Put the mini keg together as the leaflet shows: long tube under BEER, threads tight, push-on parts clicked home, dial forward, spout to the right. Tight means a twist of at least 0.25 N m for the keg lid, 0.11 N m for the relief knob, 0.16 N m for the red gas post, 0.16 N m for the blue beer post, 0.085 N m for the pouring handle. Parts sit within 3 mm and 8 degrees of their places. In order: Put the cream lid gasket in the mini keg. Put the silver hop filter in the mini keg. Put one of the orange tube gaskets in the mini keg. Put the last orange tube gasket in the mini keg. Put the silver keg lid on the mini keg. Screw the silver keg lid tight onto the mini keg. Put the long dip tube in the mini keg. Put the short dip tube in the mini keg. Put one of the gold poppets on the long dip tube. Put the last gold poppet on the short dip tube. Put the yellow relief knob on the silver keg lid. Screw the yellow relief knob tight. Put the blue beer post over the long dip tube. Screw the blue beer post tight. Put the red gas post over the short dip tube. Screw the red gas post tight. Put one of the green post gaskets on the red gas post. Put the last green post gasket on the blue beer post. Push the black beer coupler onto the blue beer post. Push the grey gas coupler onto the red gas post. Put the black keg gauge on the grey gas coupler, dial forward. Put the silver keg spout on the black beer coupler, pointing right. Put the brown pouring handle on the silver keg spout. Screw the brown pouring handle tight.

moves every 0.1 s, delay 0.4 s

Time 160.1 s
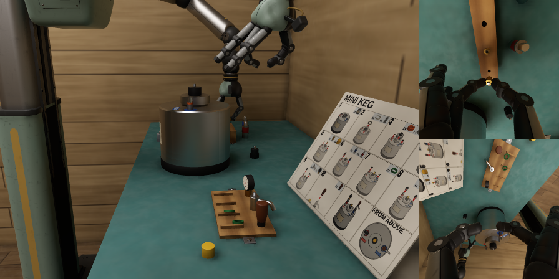C516 R532512439485595527412500453023t500479629i523602629m500519631r477603629e478423385 L523568581500600499600500490006t500512645i523419644m500488646r477422645e476450617

L483468460500497502500
L482470458500497502500e513487482
L482470458500497501500e514484479
L482471458500498501500
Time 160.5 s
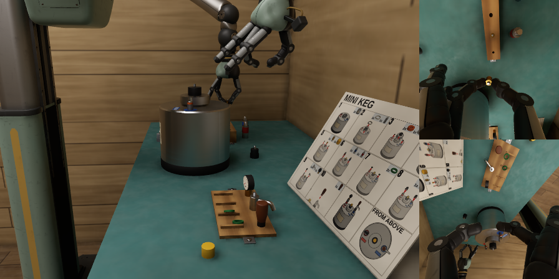C516 R532512438485595527412500453023t500479629i523602629m500519631r477603629e479423385 L518550569500600499600500492006t500512645i523419644m500488646r477422645e476440617

L482470457500498501500e515482474
L481471458500497502500e514476471
L481472458499497502500e512478471
L481475456499497501500e512479466
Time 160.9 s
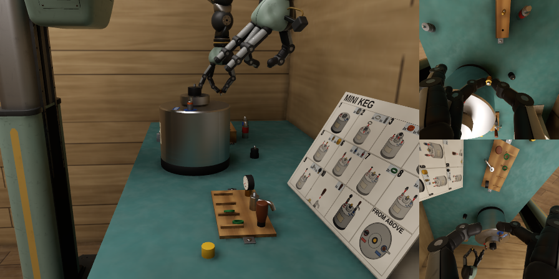C516 R532512438486595527412500453023t500479629i523602629m500519631r477603629e479423385 L511537550498600500600502496006t500512645i523419644m500488646r477422645e481434610

L481478455499497501500e511477462
L480485453500498502500e512486460
L479491452500498502500e513498459
L479496451499498501500e512503459
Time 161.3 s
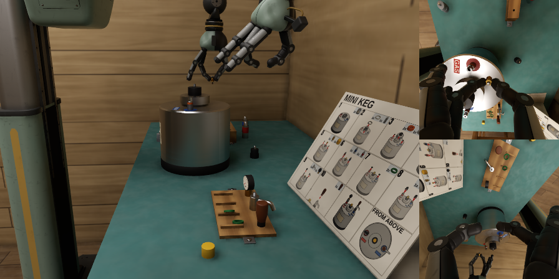C516 R532512438485595527412500453023t500479629i523602629m500519631r477603629e479423385 L502523529497600499600503502006t500512645i523419644m500488646r477422645e486423597

L479501453499498501500e510505458
L482504461499498501500e507508463
L486506470499498500500e504507470
L491510481
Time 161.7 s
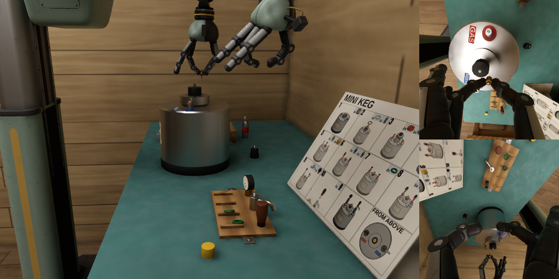C516 R532512438485595527412500453023t500479629i523602629m500519631r477603629e479423385 L493520507495600499600505505006t500512645i523419644m500488646r477422645e491420578

L495514490
L497516497
L498514500
L499507501
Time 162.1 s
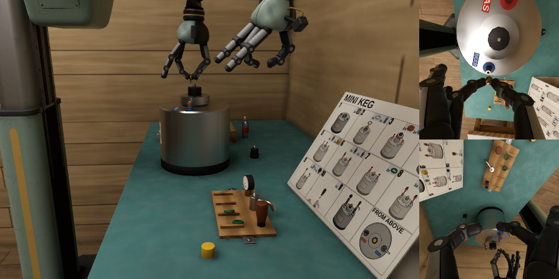C516 R532512438486595527412500453023t500479629i523602629m500519631r477603629e479424385 L488524495494600499600506507006t500512645i523419644m500488646r477422645e494423564

L499502501500500500500
hold
hold
hold
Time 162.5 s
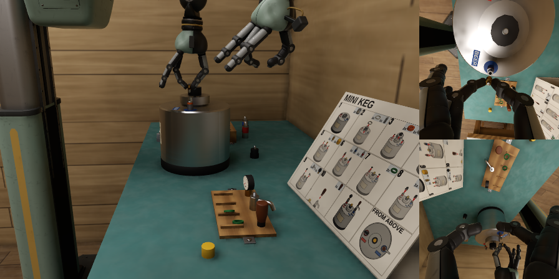C516 R532512438485595527412500453023t500479629i523602629m500519631r477603629e479424385 L488529494494600499600506507006t500512645i523419644m500488646r477422645e495427562

hold
hold
L499499502
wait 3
L499502501
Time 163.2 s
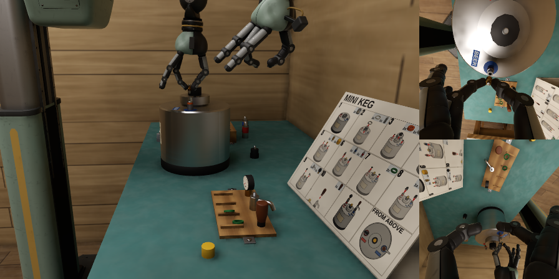C516 R532512438485595527412500453023t500479629i523602629m500519631r477603629e479424385 L488529494494600499600506507006t500512645i523419644m500488646r477422645e495427563

L500505501501500500500
L499506501
L499505501501500500500
L499505501
L499504501
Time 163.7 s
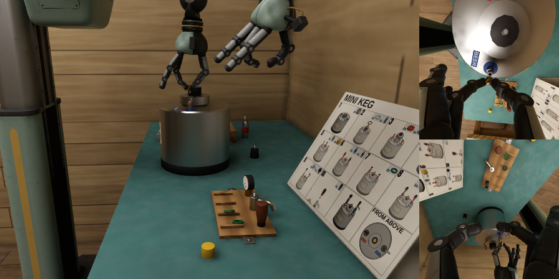C516 R532512438485595527412500453023t500479629i523602629m500519631r477603629e479424385 L488530495494600499600506507006t500512645i523419644m500488646r477422645e495428562

hold
hold
hold
L499502501
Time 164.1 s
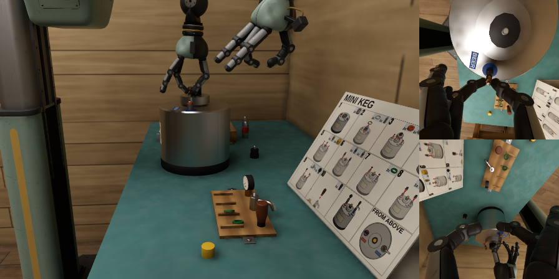C516 R532512438485595527412500453023t500479629i523602629m500519631r477603629e479424385 L488533495494600500600506507006t500512645i523419644m500488646r477422645e495429561

L499504501
hold
hold
hold
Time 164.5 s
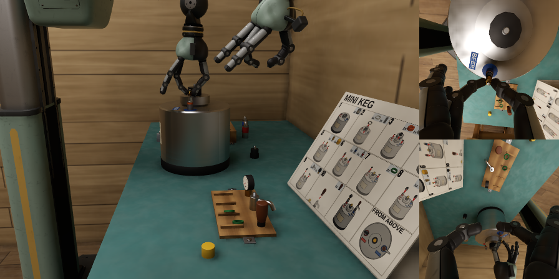C516 R532512438485595527412500453023t500479629i523602629m500519631r477603629e479424385 L488533495494600500600506507006t500512645i523419644m500488646r477422645e495429561

Lt500495498m500508497
Lt500501500m500501500
Lm500499500
Lt500501500
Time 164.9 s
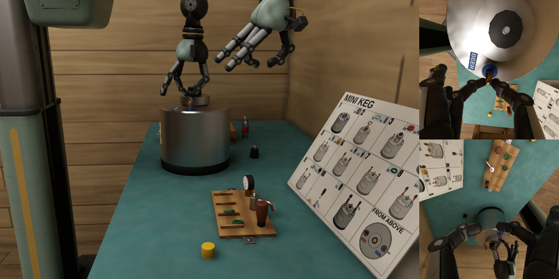C516 R532512438485595527412500453023t500479629i523602629m500519631r477603629e479424385 L488534495494600500600506507006t500512645i523419644m500488646r477422645e495430561

Lm500499500
Lt500501500
Lt500505500i500499499m500495500r500498499
Lt500510499i500489493m500492499r500487493
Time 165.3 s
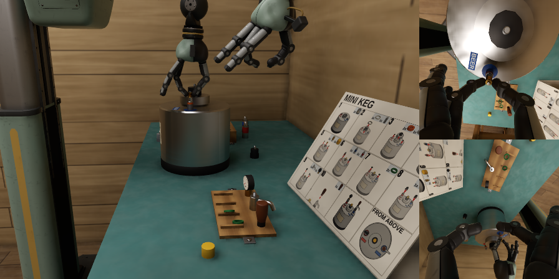C516 R532512438485595527412500453023t500479629i523602629m500519631r477603629e479424385 L488534495494600500600506507010t500514645i523419644m500486647r477422645e495430561

Lt500508500i500484490m500494500r500483490
Lt500505500m500497500r500483489
Li500489492r500489492
Li500493494r500492493
Lr500495495
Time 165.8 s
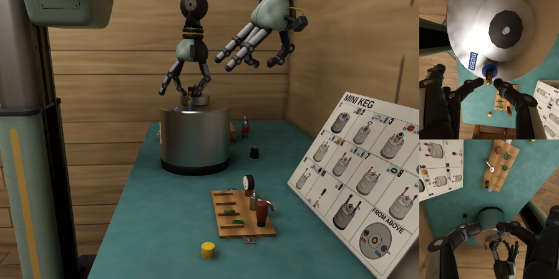C516 R532512438485595527412500453023t500479629i523602629m500519631r477603629e479424385 L488534495494600500600506507024t500521645i523407637m500480646r477409638e495430561

Lr500496497
Li500497497
hold
L499495501
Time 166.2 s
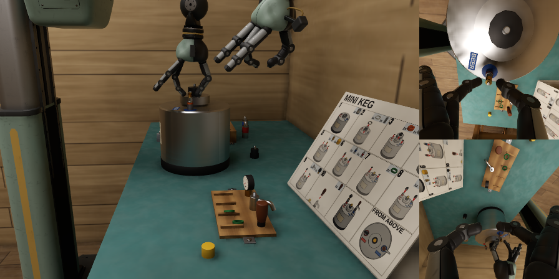C516 R532512438485595527412500453023t500479629i523602629m500519631r477603629e479424385 L488534495494600500600506507025t500522645i523400631m500480647r477400631e495430561

L499489501i500496497
L499481504
L501474508i500498498
L504475517
L508482529
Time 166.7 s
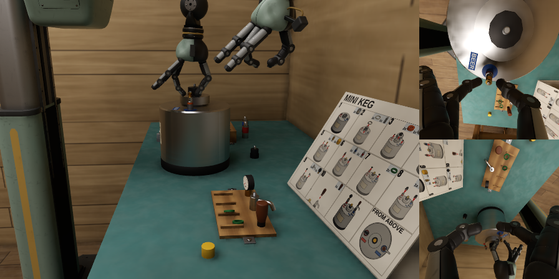C516 R532512438485595527412500453023t500479629i523602629m500519631r477603629e479424385 L488532495494600500600506507025t500522645i523399631m500480647r477398629e495429561

L512491539
L514497546e492494541
L515503549500500499500e490496541
L516506550
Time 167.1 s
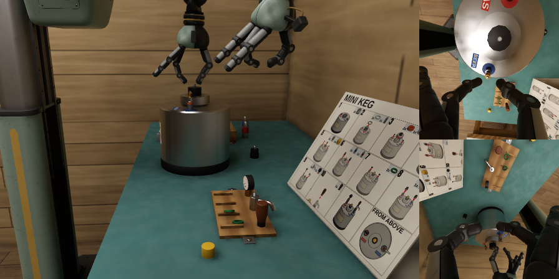C516 R532512438486595527412500453023t500479629i523602629m500519631r477603629e479424385 L491522502494600500600506507025t500522645i523397629m500480647r477398629e493422570

L515510549
L515515547500500499500
L514520546
L514523544501500498500
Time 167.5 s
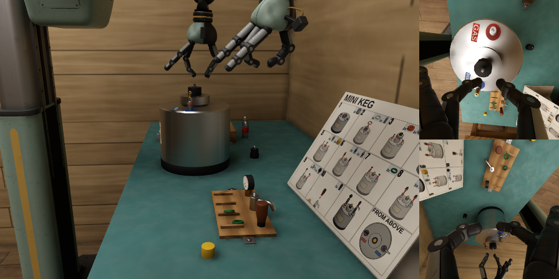C516 R532512438485595527412500453023t500479629i523602629m500519631r477603629e479423385 L497523520495600500600505507025t500522645i523397629m500480647r477398629e489421589

L514525543e490513522
L513527542e490514521
L513527541500500499500e490514519
L513528542e490514518
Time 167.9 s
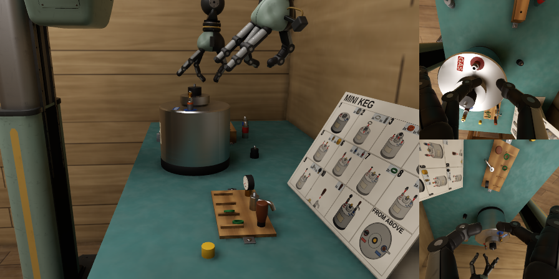C516 R532512438485595527412500453023t500479629i523602629m500519631r477603629e479424385 L505532543496600500600504507025t500522645i523397629m500480647r477398629e483426604

L513528542500499498500e490515516
L513527541e491516514
L513527541500500498500e489522516
Re503501503 L513528541e488529515
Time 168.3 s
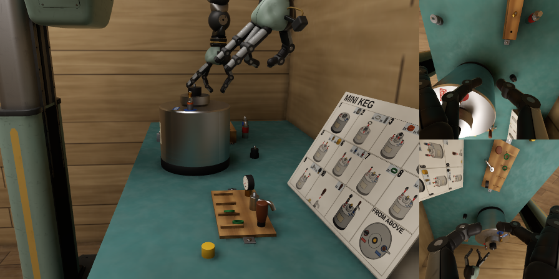C516 R532512438486595527412500453023t500479629i523602629m500519631r477603629e479423385 L511544561497600500600503507025t500522645i523397629m500480647r477398629e478432613

Re503502503 L511527540e490528512
L512525539
L510524532500500498500
L506521521
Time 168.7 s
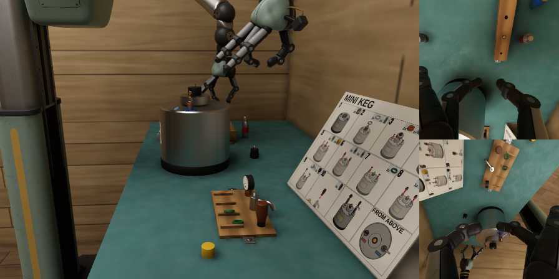C516 R532512438485595527412500453023t500479629i523602629m500519631r477603629e479424385 L516556577499600500600501507025t500522645i523397629m500480647r477398629e473442620

L503518512
L501515505
L500511501
hold
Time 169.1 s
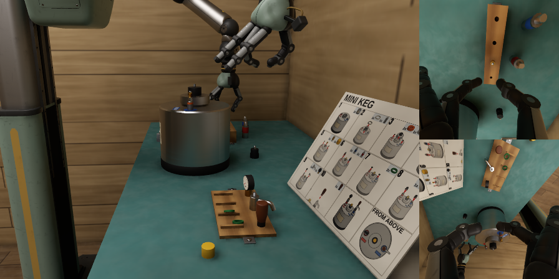C516 R532512439486595527412500453023t500479629i523602629m500519631r477603629e479424385 L521567593500600500600501507025t500522645i523397629m500480647r477398629e471449622

hold
hold
L499499500
hold
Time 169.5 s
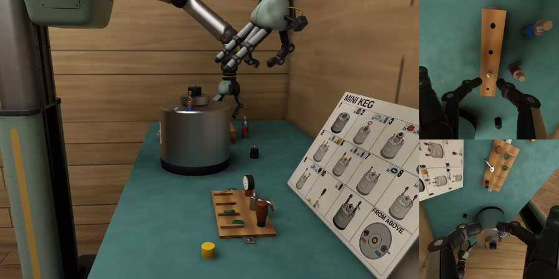C516 R532512439486595527412500453023t500479629i523602629m500519631r477603629e479424385 L522573595500600500600500507025t500522645i523397629m500480647r477398629e472452621

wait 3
L499499499
hold
L499499499
hold
hold
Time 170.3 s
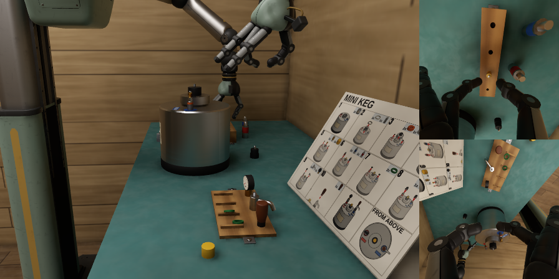C516 R532512439485595527412500453023t500479629i523602629m500519631r477603629e479424385 L522573595500600500600500507025t500522645i523397629m500480647r477398629e472452621

L498503499
L498508499
L498513500
L499516500
L499513500
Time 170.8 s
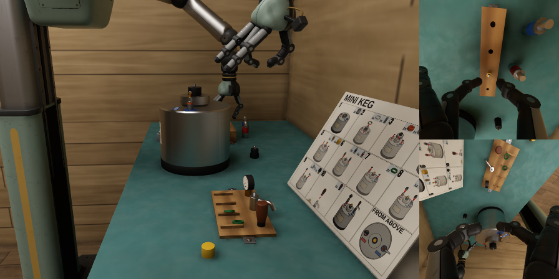C516 R532512439486595527412500453023t500479629i523602629m500519631r477603629e479424385 L522574594500600500600500507025t500522645i523397629m500480647r477398629e472452621

L499509500
hold
hold
hold
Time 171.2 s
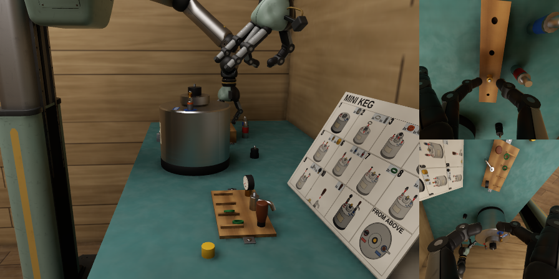C516 R532512439485595527412500453023t500479629i523602629m500519631r477603629e479424385 L522580594500600500600500507025t500522645i523397629m500480647r477398629e473456619

Lt500496500m500503500
Lt500495500m500505500
Lt500495500m500505500
Lt500495500m500505500
Lt500495500m500505500
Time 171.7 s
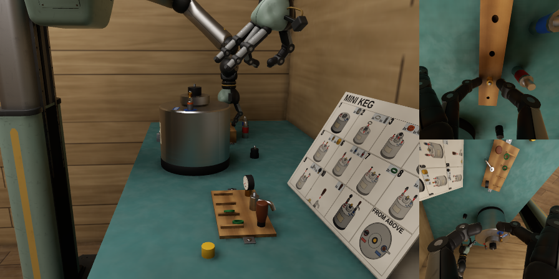C516 R532512439486595527412500453023t500479629i523602629m500519631r477603629e479424385 L522581594500600500600500507022t500521645i523397629m500481647r477398629e473457618

Lt500495500m500505500
Lt500495500m500505500
Lt500499500m500501500
Lt500496498i500501501m500506497r500501501
